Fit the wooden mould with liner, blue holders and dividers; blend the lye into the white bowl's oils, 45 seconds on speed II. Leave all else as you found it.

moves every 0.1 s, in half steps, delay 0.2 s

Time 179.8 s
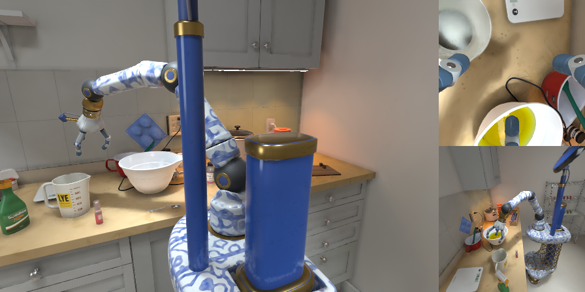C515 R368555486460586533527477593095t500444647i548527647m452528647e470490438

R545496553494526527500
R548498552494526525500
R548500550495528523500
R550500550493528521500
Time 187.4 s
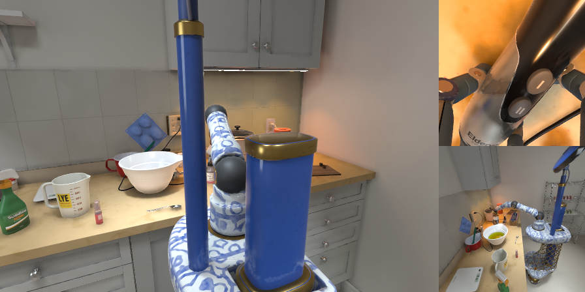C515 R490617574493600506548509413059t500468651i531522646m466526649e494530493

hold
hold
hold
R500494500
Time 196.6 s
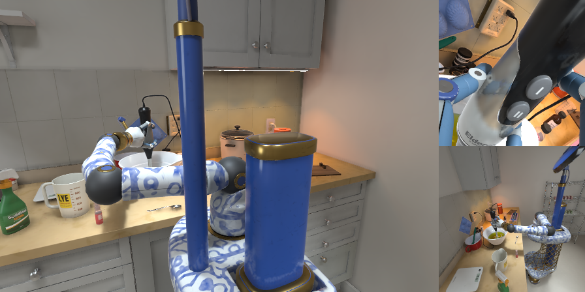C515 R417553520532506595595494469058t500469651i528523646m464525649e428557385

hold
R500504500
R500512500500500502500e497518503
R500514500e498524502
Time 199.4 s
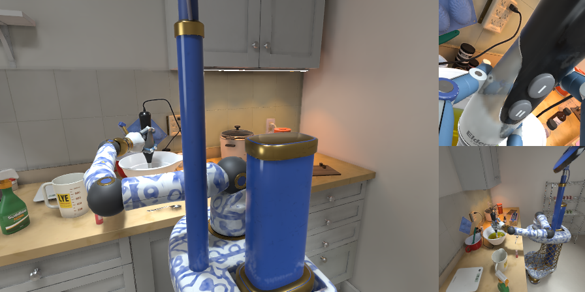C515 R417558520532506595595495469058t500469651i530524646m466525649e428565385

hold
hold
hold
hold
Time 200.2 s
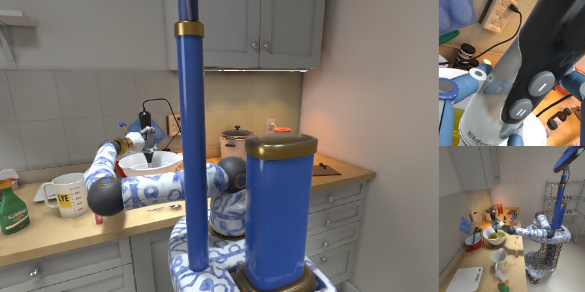C515 R417558520532506595595495469058t500469651i531523646m466526649e428565385

hold
hold
hold
hold
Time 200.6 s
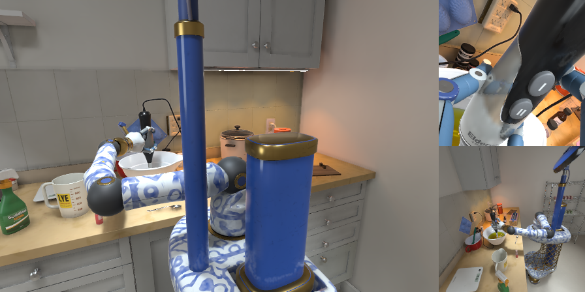C515 R417558520532506595595495469058t500469651i531523646m467526649e428565385

hold
hold
hold
hold
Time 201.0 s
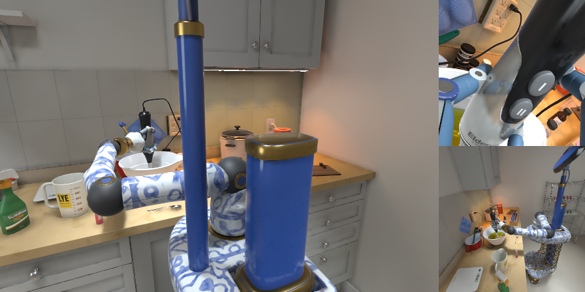C515 R417558520532506595595495469058t500469651i531523646m467526649e428565385

hold
hold
hold
hold
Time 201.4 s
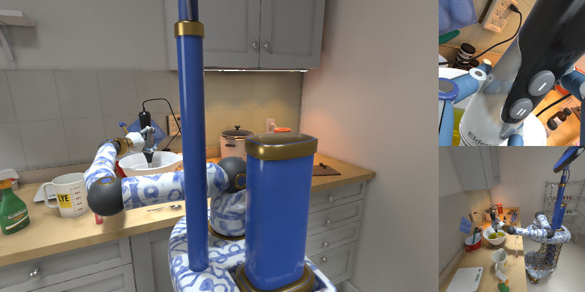C515 R417558520532506595595495469058t500469651i531523646m467526649e428565385

hold
hold
hold
hold
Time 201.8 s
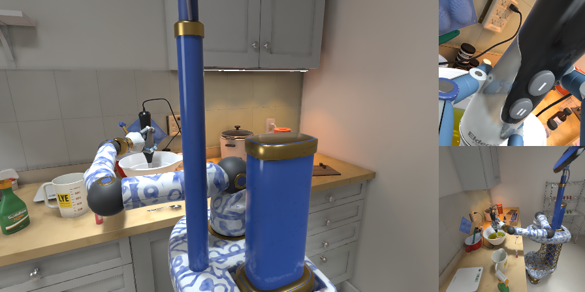C515 R417558520532506595595495469058t500469651i531523646m467526649e428565385

hold
hold
hold
hold
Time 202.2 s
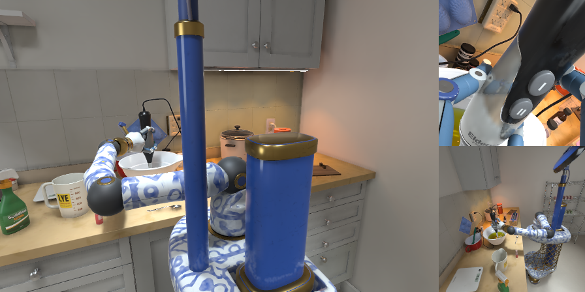C515 R417558520532506595595495469058t500469651i531523646m467526649e428565385

hold
hold
hold
hold
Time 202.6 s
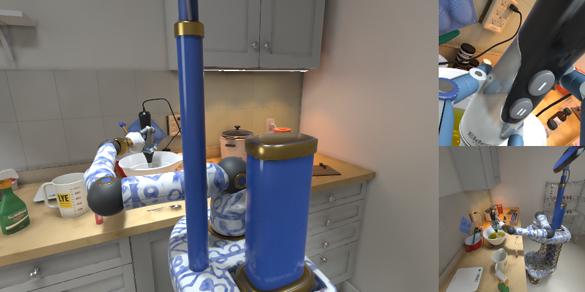C515 R417558520532506595595495469058t500469651i531523646m467526649e428565385

hold
hold
hold
hold
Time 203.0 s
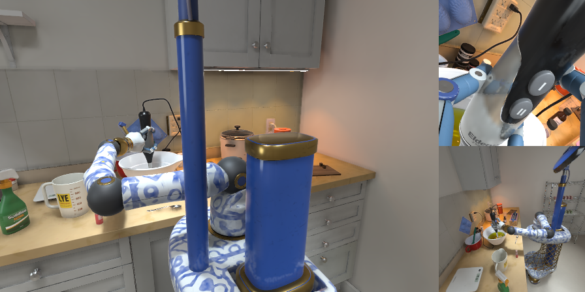C515 R417558520532506595595495469058t500469651i531523646m467526649e428565385

hold
hold
hold
hold
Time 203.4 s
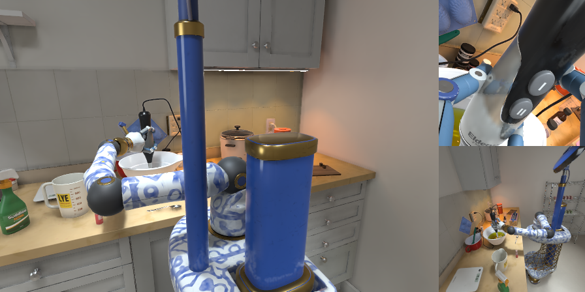C515 R417558520532506595595495469058t500469651i531523646m467526649e428565385

hold
hold
hold
hold
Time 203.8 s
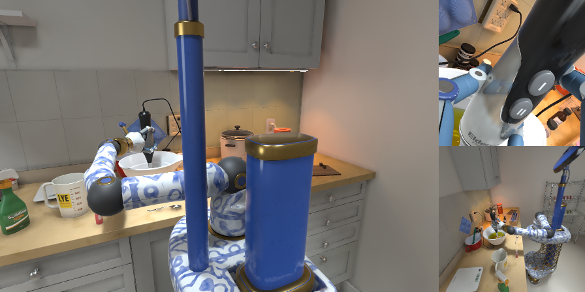C515 R417558520532506595595495469058t500469651i531523646m467526649e428565385

hold
Rt500492499i499500500m496492498
Rt500492498m494491498
Rt500493497m493492498
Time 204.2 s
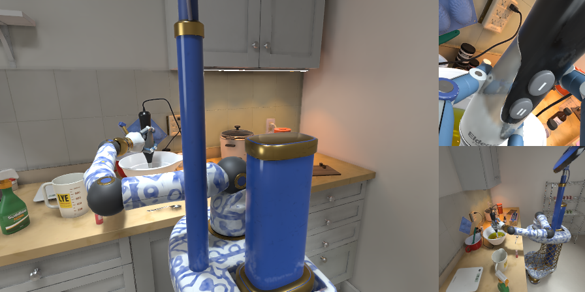C515 R417558520532506595595495469058t500469651i531523646m467526649e428565385

Rt500493496m493492497
Rt500490497i501500500m496492497
R500504500t500485499m500494498
Rt500491502m504498500
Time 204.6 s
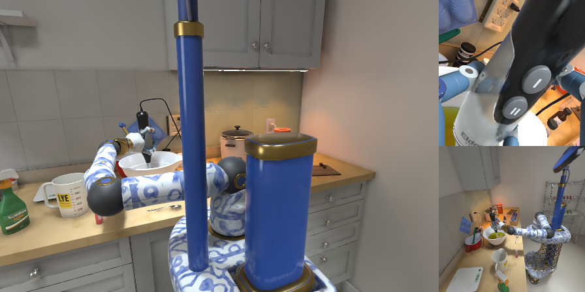C515 R417559520532506595595494469064t500459648i530523646m462518646e428565385

Rt500497502m508503502
Rt500502502m511506502
Rm509507502
Rm506508502
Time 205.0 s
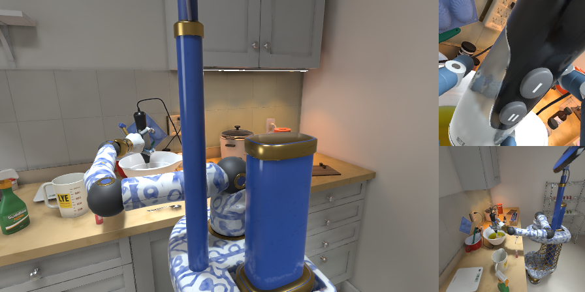C515 R417560520532506595595494469069t500448649i531523646m466517646e428565385

Rm501505501
Rm495500501
Rm493495499
Ri500499500
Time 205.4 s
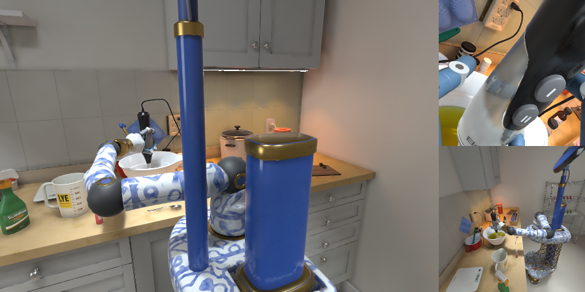C515 R417560520532506595595494469069t500450650i531523646m472526648e428565385

Rm494493498
Rm494492497
Rm494491497
Rm495493498
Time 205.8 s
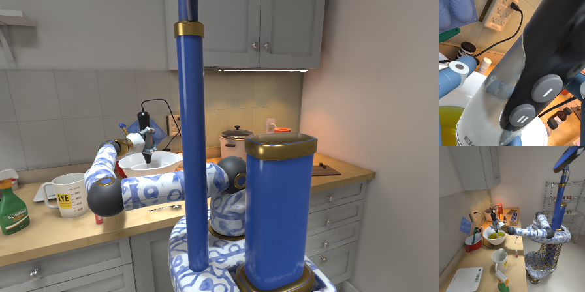C515 R417559520532506595595494469069t500450650i531523646m466521646e428565385

Rm498497501
Rm502502503
Rm509507503
Rm510506502
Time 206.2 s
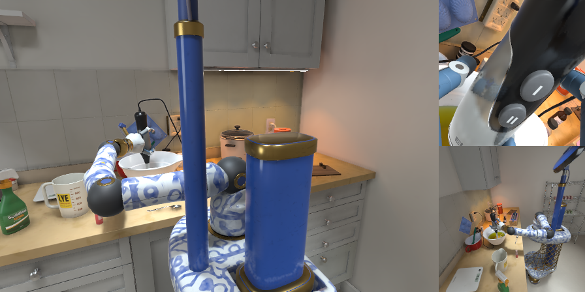C515 R417559520532506595595494469070t500450650i531523646m462514645e428565385

Rm511506501
Rm508504500
Rm501500499
Rm495497499
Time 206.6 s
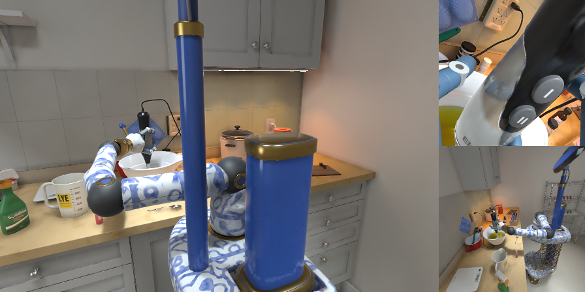C515 R417560520532506595595494469067t500450650i531523646m472523648e428565385

Rm493496499
Rm494497500
Rm493497499
Rm492497499
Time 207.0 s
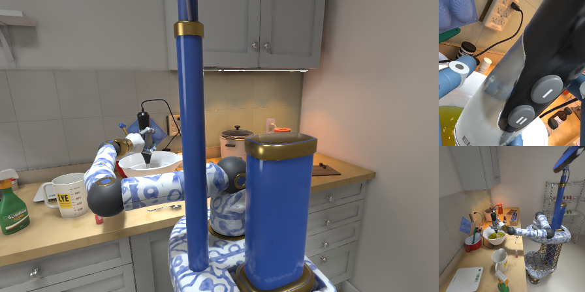C515 R417559520532506595595494469068t500450650i531523646m469521647e428565385

Rm491497499
hold
Rm499500500
Rm505503501
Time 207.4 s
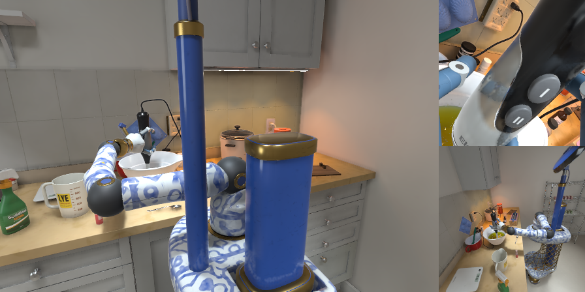C515 R417560520532506595595494469071t500450650i531523646m461518646e428565385

R503500503500500502500m509504501e500506502
R510498510497500505500t500503499i501500500m506502500e495500505
R516498520494500507500t500506498i502498500m502500500e493488513
R519496523494500509500t500508498e492484517
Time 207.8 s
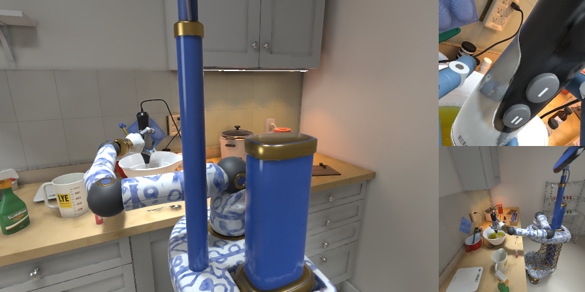C515 R417560521532507595595495469070t500450650i531523646m465521647e427565386

R517496522494496509500t500506498i502498500m499499500e495478511
R509498516497488505500t500504499e502466498
R503498513497478503500t500503499i501499500e507456487
R496494509498470502500e513444480
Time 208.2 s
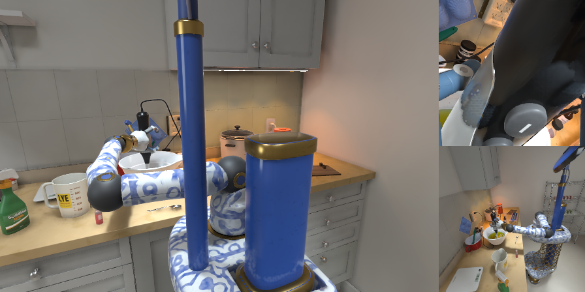C515 R421559525529513595596499471064t500458647i533520646m466520647e427560388

R494490509500464500500e516424483
R492496506500462500500
R491496504500462500500
R491496504500462500500
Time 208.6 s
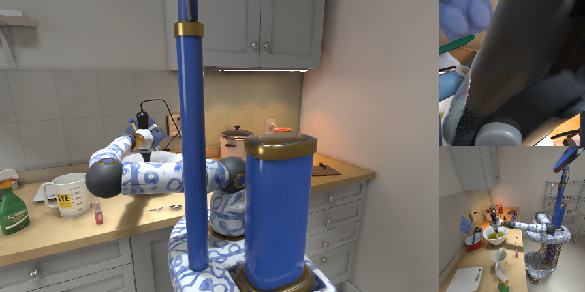C515 R419558528507514599600500493063t500460646i534520646m466520647e430545385

R491498504500462500500
R489500504500462500500e534402541
R489500504500462500500e533412551
R489500504498460500500e534418559
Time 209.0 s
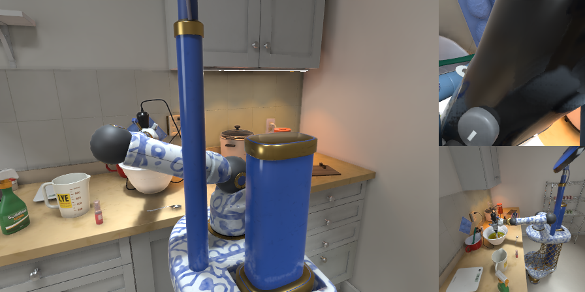C515 R416558528480513597598500521063t500460646i534520646m466520647e436524390

R489498502498462500500e533428563
R490498500500462500500e532440567
R490500500500462500500e529452570
R489500502498460500500e525462569
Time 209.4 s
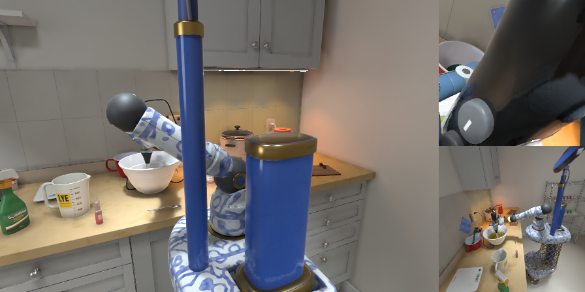C515 R412558528454514588588499547063t500460646i534520646m466520647e443510402

R492500500498460500500e519472570
R492500498500460500500e515480569
R492500498500462500500e511490566
R492500498498462500500e508498565
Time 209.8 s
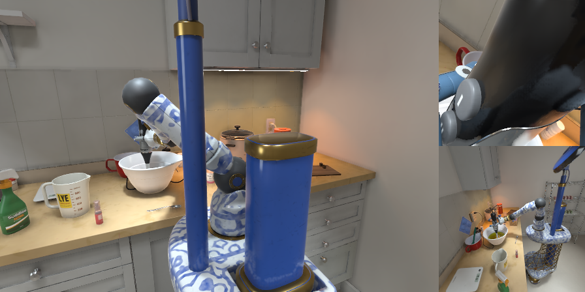C515 R409558527431513571572500570063t500460646i534520646m466520647e447503416

R492500498498462500500e504504563
R494502499498468498500e502508556
R496502501500476498500
hold
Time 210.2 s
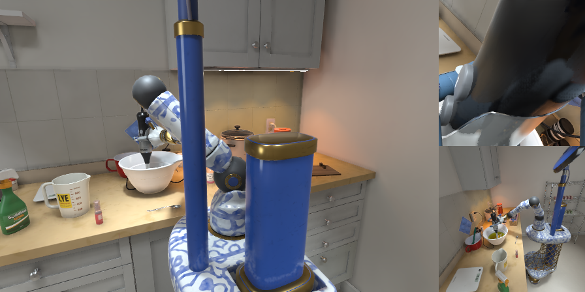C515 R407558525414513550550500586063t500460646i534520646m466520647e448503428

hold
R502500500
hold
Rt500501501
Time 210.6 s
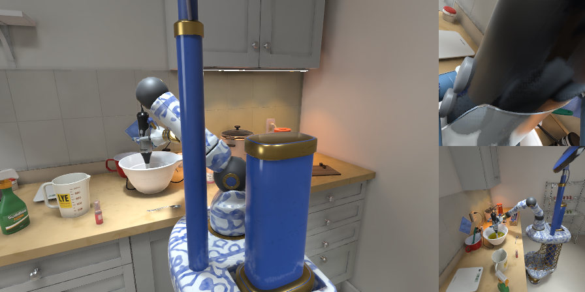C515 R406558525411514543544500590063t500460646i534520646m466520647e448504431

hold
hold
hold
Rt500500499
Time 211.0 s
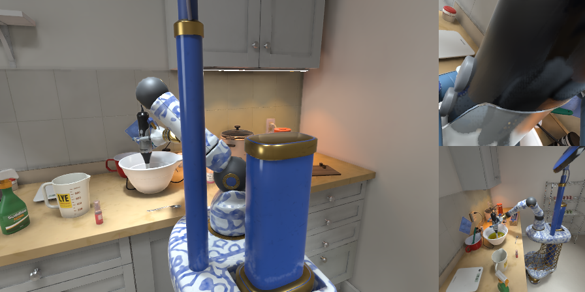C515 R406558525411514543544499590062t500461647i534520646m466520647e448504431

hold
Rt500499498
Rt500499498
hold
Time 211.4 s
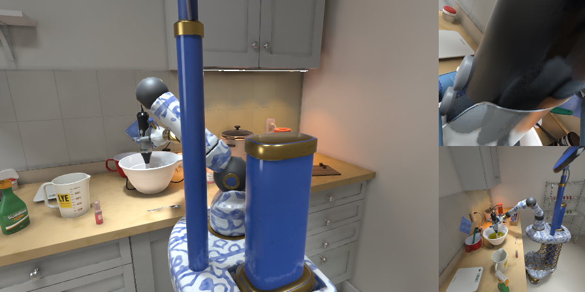C515 R406558525411514543544499590062t500461647i534520646m466520647e448504431

Rt500498500i496497500m505497500
Rt500507503i495497502m505497502
Rt500508503i488493497m512493497
Rt500502501i487493496m513493496
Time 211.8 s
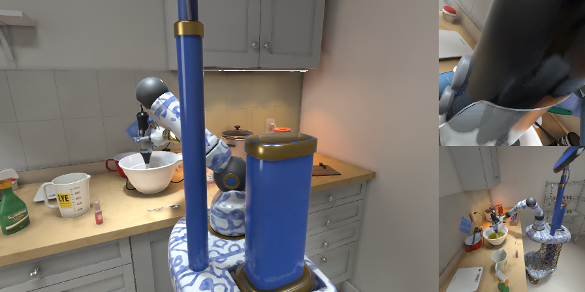C515 R406558525411514543544499590061t500459645i532519647m468519647e448504431

Rt500511501i487493496m513493496
Rt500513500i488493495m512493495
Rt500518496i488493494m512493494
Rt500522491i489493494m511493494
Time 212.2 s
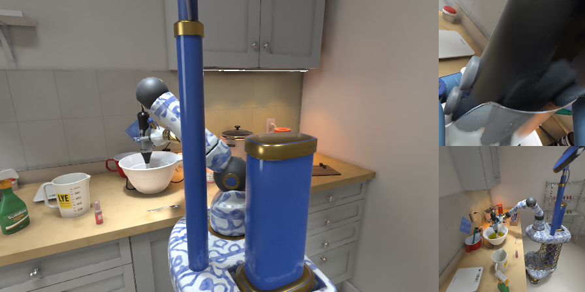C515 R406558525411514543544499590034t500468648i519511643m481511644e448504431

Rt500522488i489494493m511493493
Rt500521488i489494492m510493492
Ri490493492m509492492
Rt500515492i491492492m508490492
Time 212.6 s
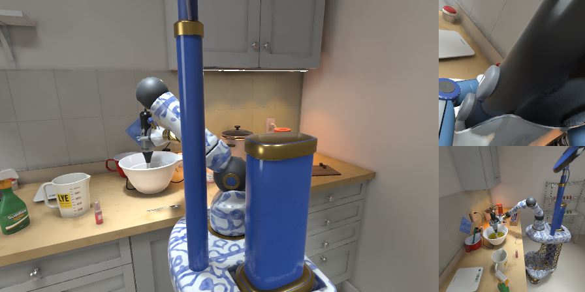C515 R406558525411514543544500590007t500486642i507505637m491507638e448504431

Ri492492492m507489492
Rm507488492
hold
hold
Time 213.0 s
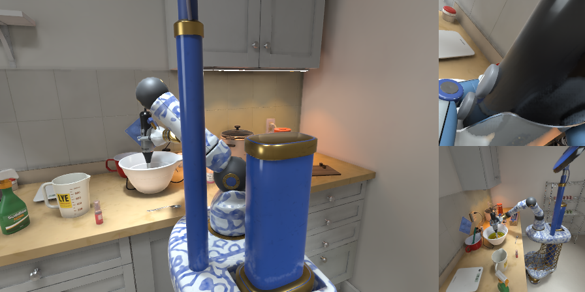C515 R406558525411514543544499590000t500489640i504502633m492505635e448504431

R500496500
R500492500
R500488500
R500486500
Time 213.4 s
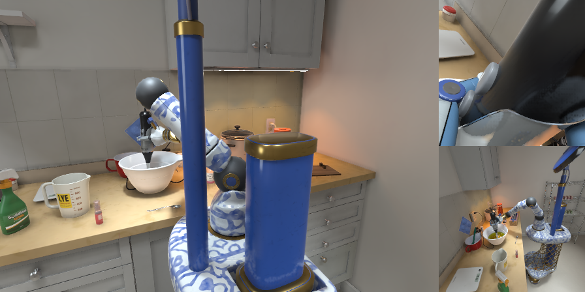C515 R406558525411514543544499590000t500489640i504502633m492504634e448504431

hold
hold
R502494498
hold
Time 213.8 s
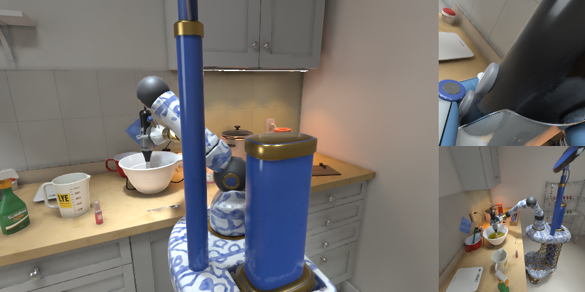C515 R406556525411513543544499590000t500489640i504502633m492504634e449503431

R502496498497500497500
hold
hold
hold
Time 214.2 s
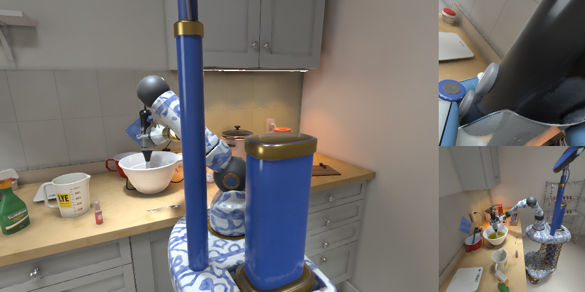C515 R406556525411514543544500590000t500489640i504502633m492504634e449503430

hold
hold
hold
hold
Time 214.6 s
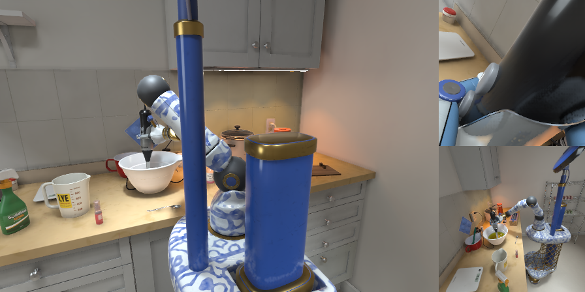C515 R406556525411514543544500590000t500489640i504502633m492504634e450503430

hold
hold
hold
hold
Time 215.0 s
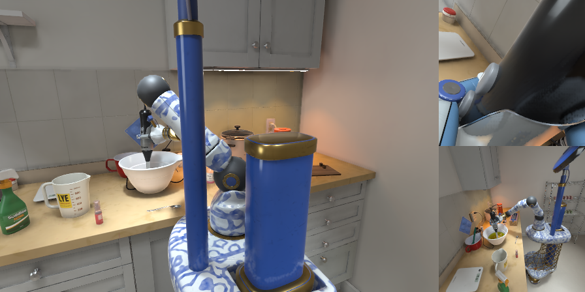C515 R406556525411514543544500590000t500489640i504502633m492504634e450503430

hold
hold
hold
hold
